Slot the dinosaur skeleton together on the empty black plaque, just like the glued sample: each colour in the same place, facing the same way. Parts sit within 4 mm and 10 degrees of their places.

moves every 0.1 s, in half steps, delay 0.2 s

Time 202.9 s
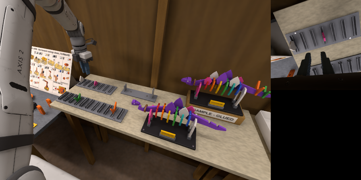C537 R425595418499600500586501449022e439497336

R464534527502488501500
R485524512502494501500
R497512505
hold
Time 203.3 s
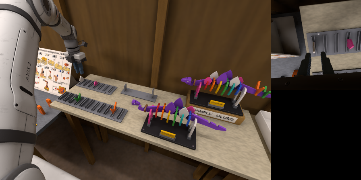C537 R415601425500600500592500461022e435506342

hold
hold
hold
R501514498
R499530497
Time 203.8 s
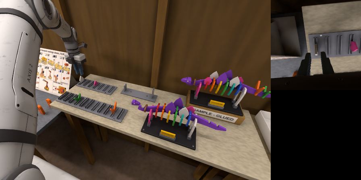C537 R414603426499600500593501462022e434508342

R498542499
R500540500
R500524500
hold
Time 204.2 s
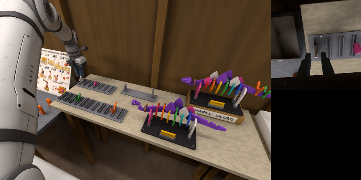C537 R414610426499600500593501462022e434511344

hold
R500500500500500500478
hold
hold
hold
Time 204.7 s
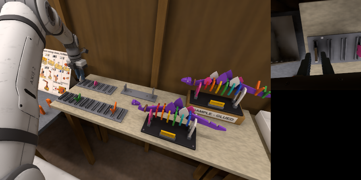C537 R414612426499600500593501462022e434512344

hold
hold
hold
hold
